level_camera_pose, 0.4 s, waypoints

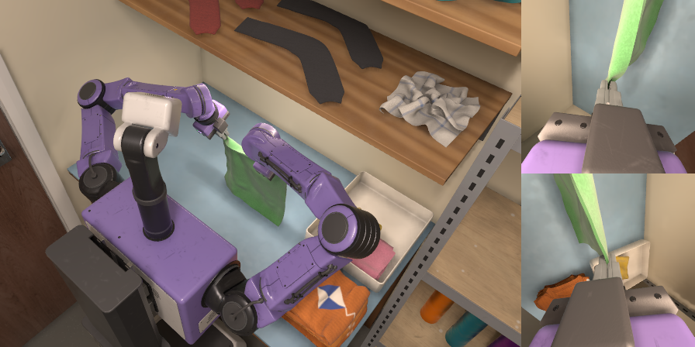R 94 943 808, 29 89 35, 57 -45 68, 5. L -75 943 951, 29 89 34, -58 45 -68, 4. Base. Camera 1189, 3 76 65, 100 -4 0
R524736452529589535557455568005 L481736488529589534442545432004 B500500500

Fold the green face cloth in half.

R531743460528590533558456569000 L488743496527590534442543431006
